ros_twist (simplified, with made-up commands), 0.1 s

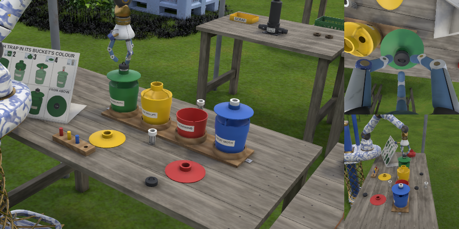R 454 -340 258, 0 -1 -100, 58 82 -1, 44, tips 0 -30 146, 26 15 146, -27 15 146. Base. Camera -1126 -1125 875, 85 30 -44, 35 -93 4

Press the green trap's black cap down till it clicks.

twist: {linear: {x: 0.000, y: 0.000, z: 0.000}, angular: {x: 0.00, y: 0.00, z: 0.00}}
gripper: {position: 0.047}
thumb: {thumb_x: 0.000, thumb_y: 0.000, thumb_z: 0.000}
index: {index_x: 0.000, index_y: 0.000, index_z: 0.000}
middle: {middle_x: 0.000, middle_y: 0.000, middle_z: 0.000}
cmd_vel: {linear: {x: 0.000, y: 0.000}, angular: {z: 0.00}}
